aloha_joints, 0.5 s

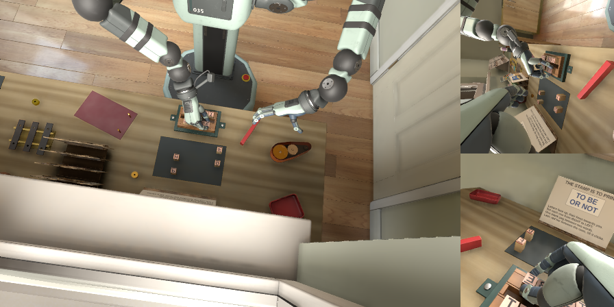R joints 121 13 50 122 29 34 19, 458 45 42, 1 52 -85, 100 -1 1, 5, tips 13 27 104, 13 53 105, 5 37 53, -8 35 47. L joints 164 43 -1 109 -7 -40 -122, 487 261 172, 50 -7 -86, 13 99 0, 81, tips 12 30 90, 18 -110 90, 3 -110 92, -11 -109 89. Torso joints 588. Base. Camera 857 101 1026, -30 4 -95, -14 99 8
[2.859, 0.756, -0.022, 1.908, -0.120, -0.704, -2.133, 1.00, 0.012, 0.030, 0.090, 0.018, -0.110, 0.090, 0.003, -0.110, 0.092, -0.011, -0.109, 0.089, 2.104, 0.219, 0.875, 2.129, 0.505, 0.598, 0.336, 0.07, 0.013, 0.027, 0.104, 0.013, 0.053, 0.105, 0.005, 0.037, 0.053, -0.008, 0.035, 0.047, 0.588, 0.000, 0.000, 0.000]

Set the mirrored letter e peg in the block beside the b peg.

[2.859, 0.756, -0.021, 1.907, -0.120, -0.703, -2.133, 1.00, 0.012, 0.031, 0.090, 0.018, -0.110, 0.090, 0.004, -0.111, 0.091, -0.010, -0.111, 0.087, 2.104, 0.219, 0.875, 2.129, 0.505, 0.598, 0.336, 0.09, 0.013, 0.026, 0.104, 0.013, 0.054, 0.104, 0.005, 0.037, 0.052, -0.008, 0.035, 0.047, 0.588, 0.000, 0.000, 0.000]
